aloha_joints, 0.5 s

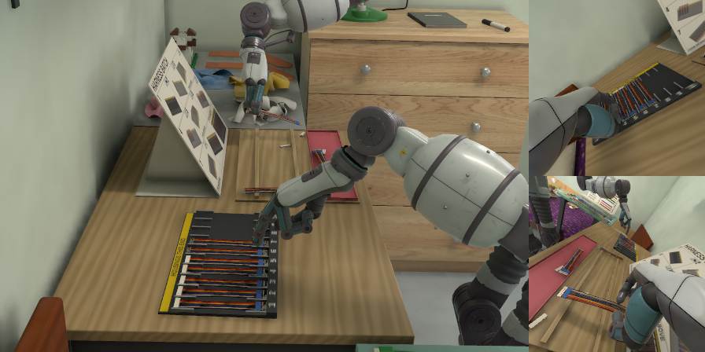R joints 55 66 -60 79 117 -66 -88, 599 -463 85, 0 5 -100, 11 99 5, 8, tips 24 38 133, 26 76 135, 9 56 79. L joints 11 33 -22 127 9 -81 36, 512 199 78, -2 1 -100, -100 -2 2, 0, tips 44 -96 117, 40 -136 150, 7 -50 81. Torso joints 543. Base. Camera 594 1237 697, -1 -91 -42, -100 0 3
[0.196, 0.569, -0.377, 2.216, 0.158, -1.407, 0.635, 0.00, 0.044, -0.096, 0.117, 0.040, -0.136, 0.150, 0.007, -0.050, 0.081, 0.955, 1.149, -1.039, 1.386, 2.034, -1.152, -1.538, 0.07, 0.024, 0.038, 0.133, 0.026, 0.076, 0.135, 0.009, 0.056, 0.079, 0.543, 0.000, 0.000, 0.000]

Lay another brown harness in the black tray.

[0.196, 0.569, -0.376, 2.216, 0.159, -1.407, 0.635, 0.00, 0.044, -0.096, 0.117, 0.039, -0.135, 0.150, 0.007, -0.050, 0.080, 0.987, 1.071, -1.094, 1.566, 1.901, -1.029, -1.288, 0.00, 0.025, 0.050, 0.128, 0.029, 0.065, 0.129, 0.009, 0.056, 0.079, 0.543, 0.000, 0.000, 0.000]
